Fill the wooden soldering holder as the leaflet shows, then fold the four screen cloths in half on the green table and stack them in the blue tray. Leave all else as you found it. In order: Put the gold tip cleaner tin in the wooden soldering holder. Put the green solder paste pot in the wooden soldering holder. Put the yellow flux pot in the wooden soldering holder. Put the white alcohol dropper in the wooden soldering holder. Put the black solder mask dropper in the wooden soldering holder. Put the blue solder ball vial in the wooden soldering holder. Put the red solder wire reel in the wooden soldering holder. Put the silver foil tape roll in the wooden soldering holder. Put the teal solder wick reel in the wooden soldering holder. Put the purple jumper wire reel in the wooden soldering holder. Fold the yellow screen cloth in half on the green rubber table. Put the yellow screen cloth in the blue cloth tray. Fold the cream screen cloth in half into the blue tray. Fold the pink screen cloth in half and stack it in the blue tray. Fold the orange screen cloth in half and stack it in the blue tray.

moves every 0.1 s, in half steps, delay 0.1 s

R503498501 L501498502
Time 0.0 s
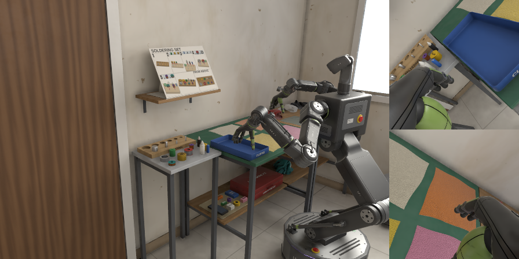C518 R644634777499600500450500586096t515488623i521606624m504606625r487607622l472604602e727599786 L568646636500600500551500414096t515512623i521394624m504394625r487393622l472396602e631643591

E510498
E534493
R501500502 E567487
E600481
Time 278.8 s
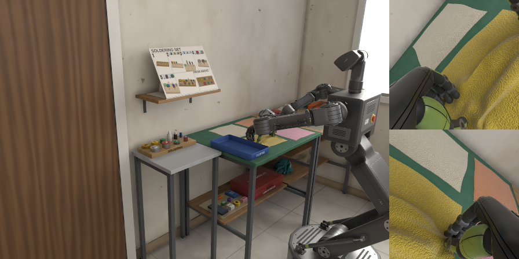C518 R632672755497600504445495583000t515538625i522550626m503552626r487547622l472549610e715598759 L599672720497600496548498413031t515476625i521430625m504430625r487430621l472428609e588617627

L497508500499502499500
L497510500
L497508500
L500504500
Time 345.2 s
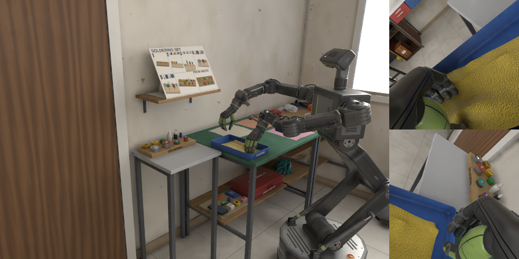C518 R551648717501600500409501459014t515532625i521561626m504562626r487562622l472564609e631593776 L585673682500600501574500567047t515484625i521422625m504422625r488422622l472419609e623618624

Lt500527499i500479501m499474500r500483500l500481496
Lt501529498i500481500m499472499r500483500l500485495
Lt501523496i500487499m500478498r500489500l500493497
L502502498500496500500t501510497m500488497
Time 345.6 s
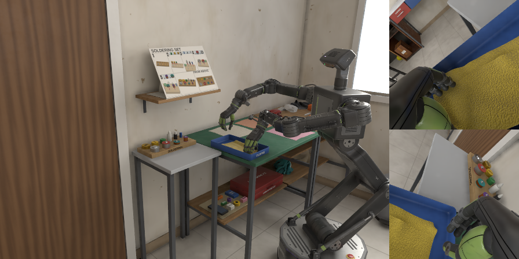C518 R551648717501600500409501459014t515532625i521561626m504562626r487562622l472564609e631593776 L585674682500600501574500567096t516513623i521399626m503394624r488402622l473403606e623618624

L502500498500494498500t500496501i500498499m500495499
Lt499491502i500501499m501500500
L504498498t499492502i500502499m500503501
L504500500502500500500m500509502
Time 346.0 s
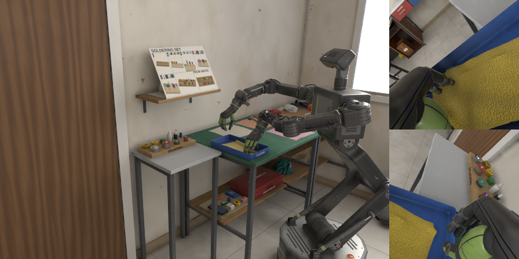C518 R551648717501600500409501459014t515532625i521561626m504562626r487562622l472564609e631593776 L585674682500600500573500569096t515508624i521398625m504390624r488400622l472401605e623618625

L504498500m500509501
L502490498t500499500i499501499m500509501
L500482496i500501500m500508501e496486500
L496472496i500501501m500504501e494480501
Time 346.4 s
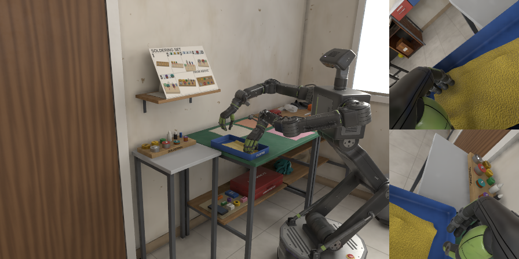C518 R551648717501600500409501459014t515532625i521561626m504562626r487562622l472564609e631593776 L585672682500600501573499569090t515506624i521400624m504401625r488400622l472401605e623617625

L494466497m500500501e496482502
L495460495m500498500e494476501
L493454495e492462499
L493456495e492458501
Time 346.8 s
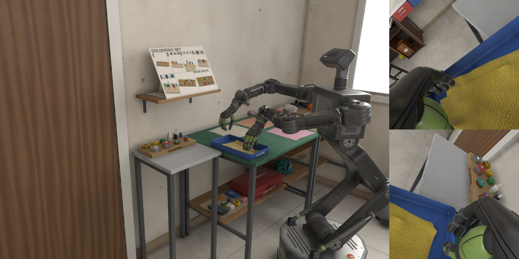C518 R551648717501600500409501459014t515532625i521561626m504562626r487562622l472564609e631593776 L583664682500600501573499569090t515506624i521400625m504401625r488400622l472401605e621611624

L494464497e496470504
L498480498e498484504
Le500494504
hold
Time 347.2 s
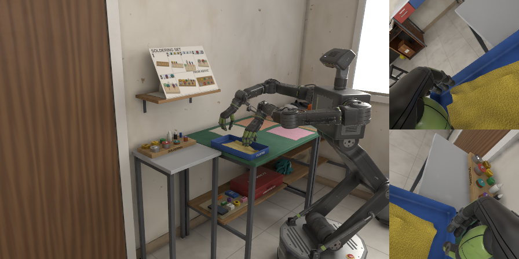C518 R551648717501600500409501459014t515532625i521561626m504562626r487562622l472564609e631593776 L582660682500600501573499569090t515506624i521400625m504400625r488400622l472401605e620607624

L502496498
Lt500493500i500507500m500506500r500505500l500505502
L506502497500504500500t500487500i500513500m500512500r500511500l500510504
L511508493498508502500t500487500i500512500m500512500r500511500
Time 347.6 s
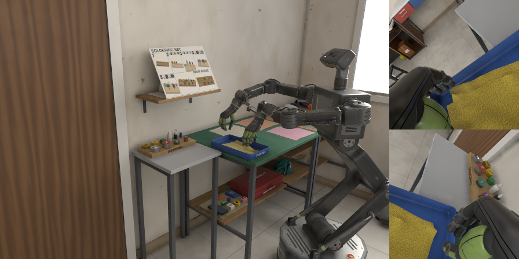C518 R551648717501600500409501459014t515532625i521561626m504562626r487562622l472564609e631593776 L583660682500600501573499568076t515499624i521408625m504407625r488406622l472406607e620607624

L515516492498514502500t500488500i500512500m500512500r500511500l500511502
L517518490498518502500t500494500i500502500l500507501
L520520488498520502500t500495500i500503500m500501500r500507500l500506500
L517520490498520502500t500497500i500505500m500504500l500503500
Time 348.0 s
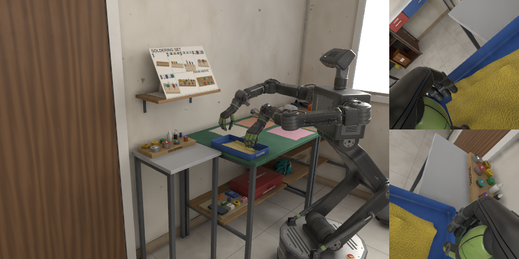C518 R551648717501600500409501459014t515532625i521561626m504562626r487562622l472564609e631593776 L586664680499600500581501558056t515488624i521417625m504418625r488418622l472417609e620609619

L513520491498518500500t500496500i500505500m500505500r500505500l500503500
L511518491498516500500i500504500
L509516491498514500500t500494500i500503500m500501500
L507516493498512500500t500501500i500501500m500501500e502514486
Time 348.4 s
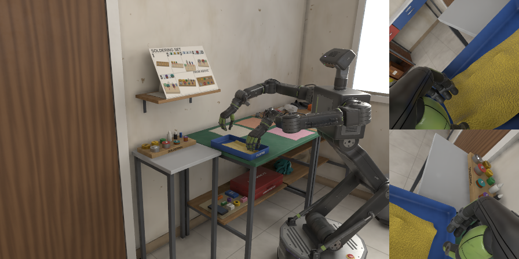C518 R551648717501600500409501459014t515532625i521561626m504562626r487562622l472564609e631593776 L588669678498600498588502547045t515482624i521423625m504422625r488422622l472420609e620611615

L505514495500508500500t500501500e503522490
L503512494500504500500t500501500e505524493
L501508494
L499508494
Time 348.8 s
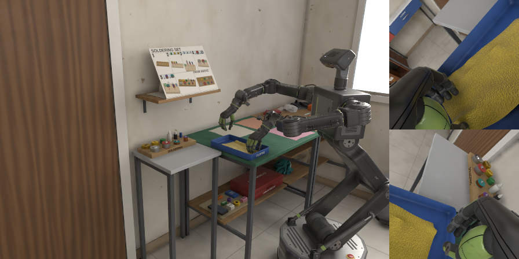C518 R551648717501600500409501459014t515532625i521561626m504562626r487562622l472564609e631593776 L588671677499600498590502544046t515484624i521423625m504423625r488422622l472420609e621615613

L498508496502500498500
L500506496502500496500
L500504496
L500502498
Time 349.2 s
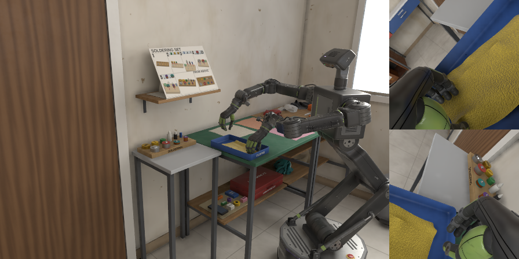C518 R551648717501600500409501459014t515532625i521561626m504562626r487562622l472564609e631593776 L588673677500600499590500544046t515484624i521423625m504423625r488422622l472420609e621616612

L502502498
hold
hold
Lm500499500
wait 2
L502504498500500498500
hold
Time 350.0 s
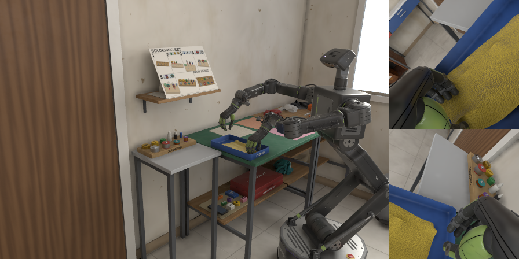C518 R551648717501600500409501459014t515532625i521561626m504562626r487562622l472564609e631593776 L588673677501600499590500544046t515484624i521423625m504423625r488422622l472420609e621616612

L502504498502500498500
hold
hold
L504504500t500506500i500493500m501492500r500494500l500494500
L505504505t501521500i500479500m501478500r500484500l501487498
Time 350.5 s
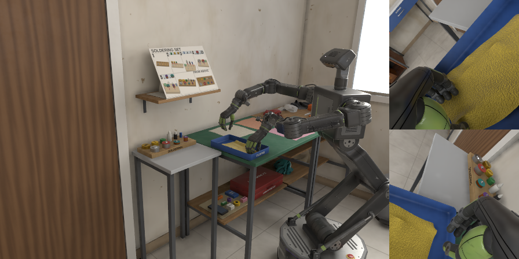C518 R551648717501600500409501459014t515532625i521561626m504562626r487562622l472564609e631593776 L588673677501600500590499544048t515485624i521422625m504421625r488421622l472418610e621616612

L505504507t501528498i500475499m501471499r500483500l501485496
L505504507t501528497i501476497m500474498r500485499
L505504505t500514497i501485496m500483498
L504500504t500498501i501500500
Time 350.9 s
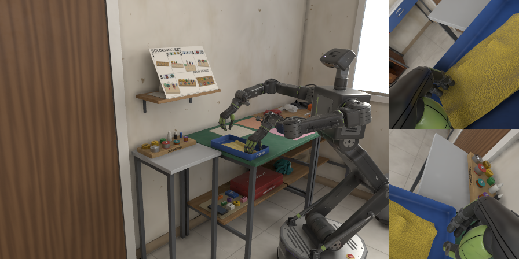C518 R551648717501600500409501459014t515532625i521561626m504562626r487562622l472564609e631593776 L588674678502600500590499544096t516513623i521394624m505392624r488402622l473404606e621616614

L504498502498500502500t500492502i500508502m500499500
L504498502498500504500i499509502m500503501
L502496504497500506500m500506502
L502496504t500498501i499503501m499509502
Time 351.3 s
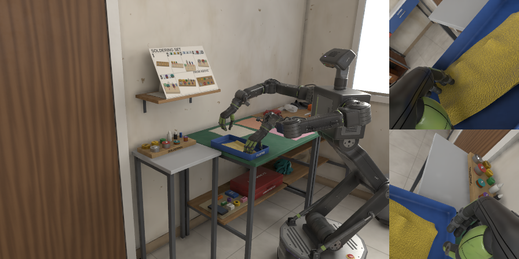C518 R551648717501600500409501459014t515532625i521561626m504562626r487562622l472564609e631593776 L589674679500600498590501544096t515507624i521400625m505390624r488400621l473403606e621616615

L500496504t500498501i500501501m499509502
L498498504500500502500t500498500m500506500
L498498504t501498500m500503500
L500496504
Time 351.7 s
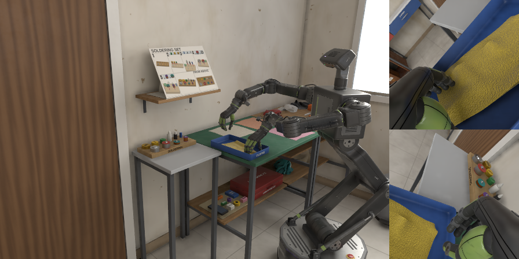C518 R551648717501600500409501459014t515532625i521561626m504562626r487562622l472564609e631593776 L588673680498600498590503544090t514506624i521401626m504400625r488400621l473403606e621616617

L500490502t502498500
L500480498
L496466496t500501500
L493456493
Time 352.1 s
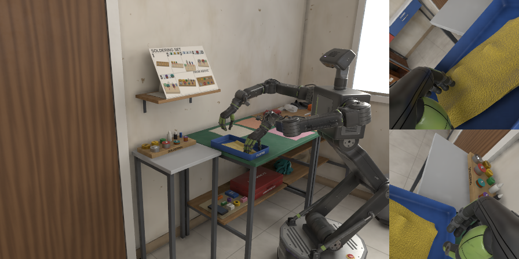C518 R551648717501600500409501459014t515532625i521561626m504562626r487562622l472564609e631593776 L587671681498600497590503544088t516504624i521401626m504401625r488400621l473403606e621614617

L491450495
L491444495e494468501
L492448497e494464501
L496458498e496474502
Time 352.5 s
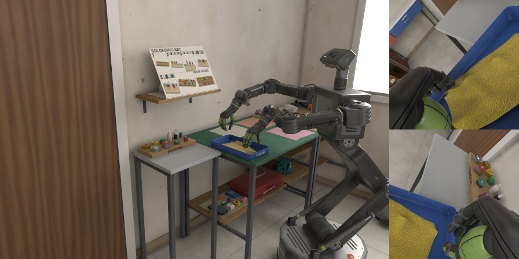C518 R551648717501600500409501459014t515532625i521561626m504562626r487562622l472564609e631593776 L585660680498600498590503544090t515506624i521401626m504401625r488400621l473403606e619608616

L500476498
hold
hold
hold
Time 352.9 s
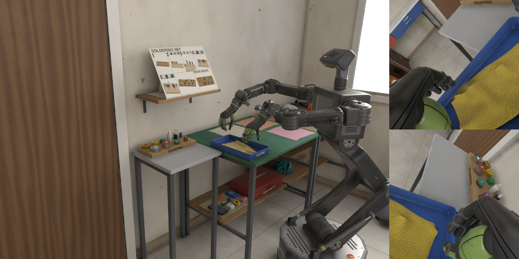C518 R551648717501600500409501459014t515532625i521561626m504562626r487562622l472564609e631593776 L584656680498600498590503544090t515506624i521401626m504401625r488400621l473403606e619606616

L500504496500500502500t500488500i500510500m500512500r500512500l500515504
L499512494500500504500
L497518492499500508500t500490500i500509500m500512500r500512500
L497522490497500510500t500490500i500509500m500512500r500512500l500505500
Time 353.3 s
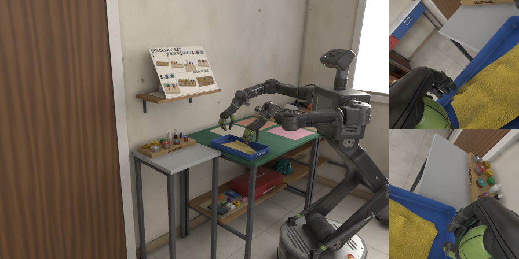C518 R551648717501600500409501459014t515532625i521561626m504562626r487562622l472564609e631593776 L583658679495600497590506544067t515494625i521411626m504413625r488413621l473417609e619608615

L495522489497500508500t500490500i500510500m500505500r500505500
L495520491499500508500i500508500m500505500r500505500
L493522493497500506500t500498500m500503500r500503500
L493522493497500506500m500501500
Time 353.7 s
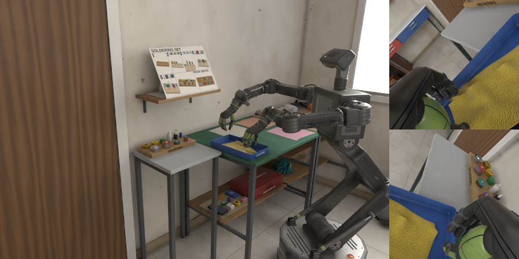C518 R551648717501600500409501459014t515532625i521561626m504562626r487562622l472564609e631593776 L581664677490599495589512544048t515485625i521422626m504421625r488421622l473420609e620610615

L495520495497500506500t500494499i500505499m500502499
L495518493497500506500t500498500i500501500m500501500
L496518496i500499500e506524503
L498514498t500502500e508530501
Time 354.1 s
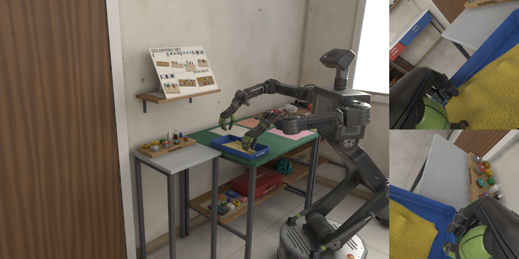C518 R551648717501600500409501459014t515532625i521561626m504562626r487562622l472564609e631593776 L580669677486599493589515543045t515483625i521423626m504422625r488422622l473420609e620614615

L500512498e506524501
L502512498e506522501
L502510498e506522501
L502506498e506518501
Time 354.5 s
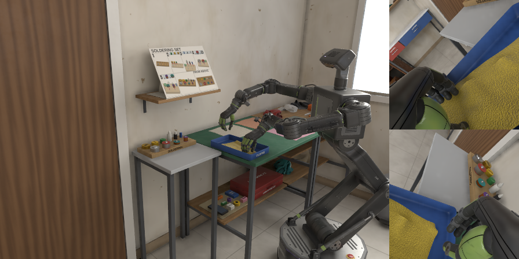C518 R551648717501600500409501459014t515532625i521561626m504562626r487562622l472564609e631593776 L580672677486599493589515543046t515484624i521422626m504422625r488422622l473420609e622619615

L502506498
hold
L506502501
L509502505
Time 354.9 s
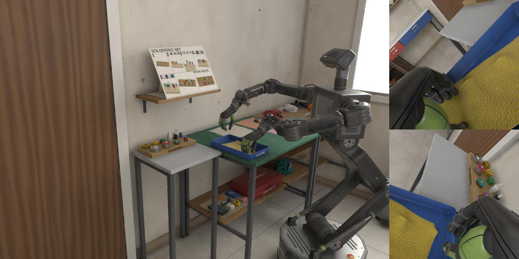C518 R551648717501600500409501459014t515532625i521561626m504562626r487562622l472564609e631593776 L580672677486599493589515543045t515482624i521422626m504422625r488422622l473420609e622620615

L513500512
L516500514
L520500516
L522500519t500503501
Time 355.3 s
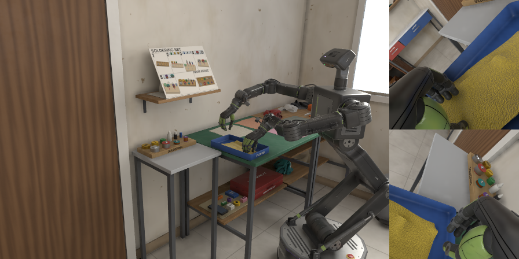C518 R551648717501600500409501459014t515532625i521561626m504562626r487562622l472564609e631593776 L583672680486599493589515543044t515482624i521422626m504422625r488422622l473420609e623621618

L520500518
L518500516
L516500514t501504500
L513502510
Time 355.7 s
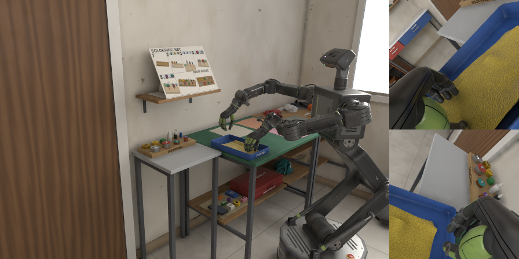C518 R551648717501600500409501459014t515532625i521561626m504562626r487562622l472564609e631593776 L586672683486599493589515543045t514482625i521422626m504422625r488422622l473420609e623622621

L507500505t501504500
L506498503
L504488500t501504500
L502476500t501504500
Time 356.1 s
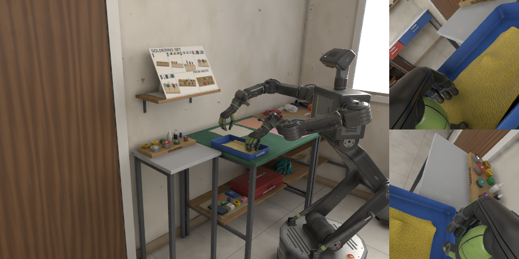C518 R551648717501600500409501459014t515532625i521561626m504562626r487562622l472564609e631593776 L587671684487599493589515543048t515486624i521422626m504422625r488422622l473420609e624622622

L496460496t500501500e492476499
L493446491t500498500e487458494
L487436488e487454492
L485434488e489456491
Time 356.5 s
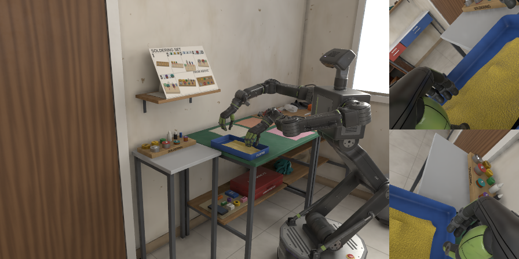C518 R551648717501600500409501459014t515532625i521561626m504562626r487562622l472564609e631593776 L585661683486599493589515543048t515485624i521422626m504422625r488422622l473420609e621614621

L487440488e491456493
L489454491e493456495
L495472493e496472502
Le498488500
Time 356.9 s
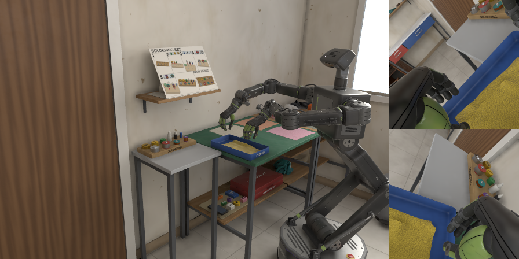C518 R551648717501600500409501459014t515532625i521561626m504562626r487562622l472564609e631593776 L582651681486599493589515543047t516485624i521422626m504422625r488422622l473420609e620606619

hold
hold
L509498495499498508500t499505500i500494500m500494500r500494500l500494500
L515500492496496514500t499517500i500482500m500482500r500483500l500486498
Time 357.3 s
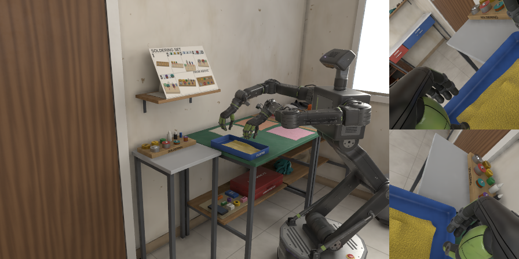C518 R551648717501600500409501459014t515532625i521561626m504562626r487562622l472564609e631593776 L582651681484598493588517544050t515486624i521421626m504421625r488420622l473418609e619606619

L523504489494494517500t500520500i500482500m500480500r500480500l500484497
L530504487493492521500i500486499
L532506488493492523500i500494499e501478522
L530510487491492521500l500497499e501450528
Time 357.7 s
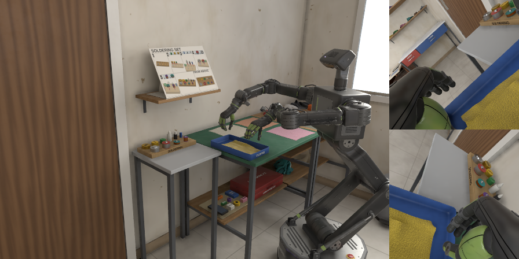C518 R551648717501600500409501459014t515532625i521561626m504562626r487562622l472564609e631593776 L587653679470595487582532547089t515505624i521401625m504402625r488401622l472403606e620605621

L523514491492492517500m500499500e504460535
L519520494495494511500e505484527
L514520498497496508500e505488525
L514522498497496508500e507492529
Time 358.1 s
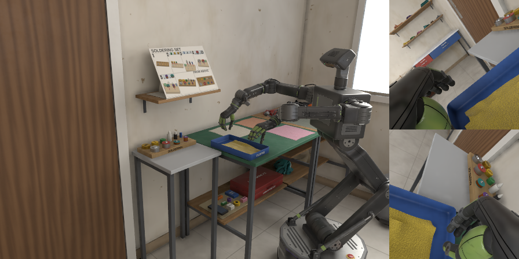C518 R551648717501600500409501459014t515532625i521561626m504562626r487562622l472564609e631593776 L591657677462590481576543549090t515506624i521401625m504401625r488401622l473401605e620599627

L514520498497496508500e507498527
L512520497497496506500e507502525
L507518495498498504500e504508515
L502516496e502516502
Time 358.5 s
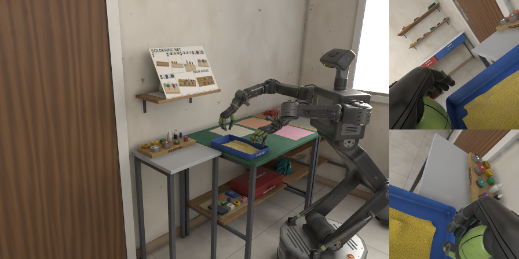C518 R551648717501600500409501459014t515532625i521561626m504562626r487562622l472564609e631593776 L593662677458588478573547549090t515506624i521401625m504401625r488401622l473401605e622599632

L501514494e500518498
L497512492e499518492
L495514489e499522492
L493508489e498516486
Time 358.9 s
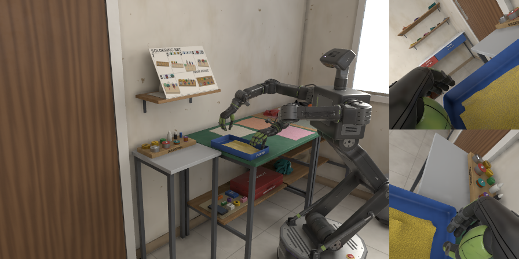C518 R551648717501600500409501459014t515532625i521561626m504562626r487562622l472564609e631593776 L592665676458588478573547550090t515506624i521401625m504401625r488401622l473401605e621603630

L489506487e498514486
L486504484e496508481
L484502482e496510479
L484500480e496508479
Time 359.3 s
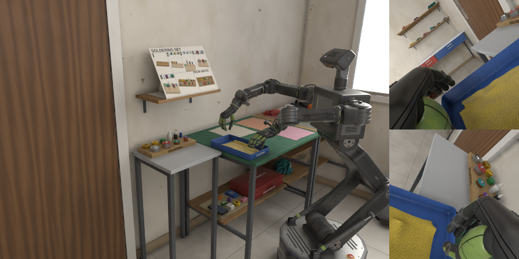C518 R551648717501600500409501459014t515532625i521561626m504562626r487562622l472564609e631593776 L589666673458588478573547549090t515506624i521401625m504401625r488401622l473401605e621606626

L480498478e497514475
L479498475e498520470
L477496473e498522466
L477498473e498520464
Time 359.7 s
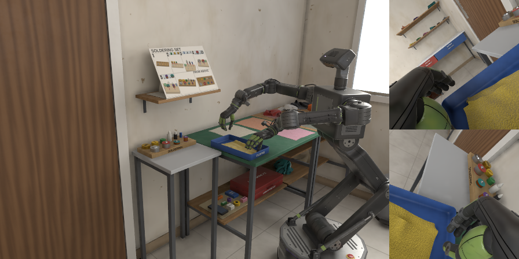C518 R551648717501600500409501459014t515532625i521561626m504562626r487562622l472564609e631593776 L584666668458588478573547549090t515506624i521401625m504401625r488401622l473401605e620609619

L479498473e500522468
L479496473e502522468
L477496473e502518468
L477498475e504520470
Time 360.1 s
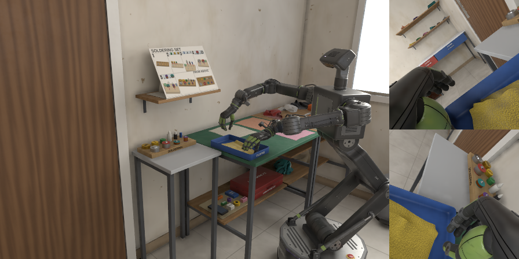C518 R551648717501600500409501459014t515532625i521561626m504562626r487562622l472564609e631593776 L578666662458588478573547550090t515506624i521401625m504401625r488401622l473401605e620613612

L479490477e503516474
L480480482e498492482
L483468490503502494500e493472487
L484454498505502489500
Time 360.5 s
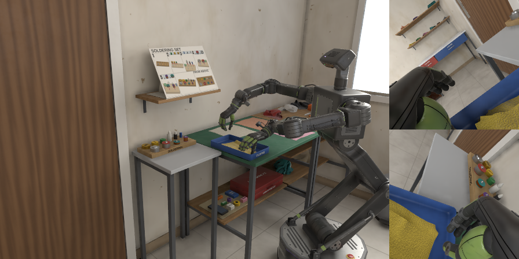C518 R551648717501600500409501459014t515532625i521561626m504562626r487562622l472564609e631593776 L573663659459589479574546549090t515506624i521401625m504401625r488401622l473401605e620612607

L488448503508502487500
L489448505508504487500
L491458505505504491500
L494470503503502494500
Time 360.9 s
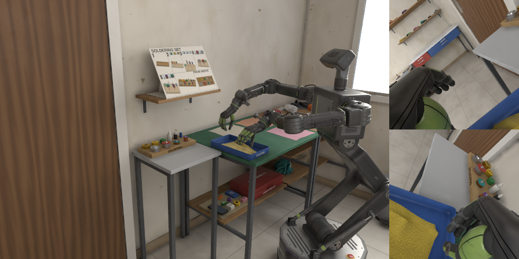C518 R551648717501600500409501459014t515532625i521561626m504562626r487562622l472564609e631593776 L571653660467593484579536549090t515506624i521401625m504401625r488401622l473401605e619607605

L498484500502500496500
hold
hold
hold
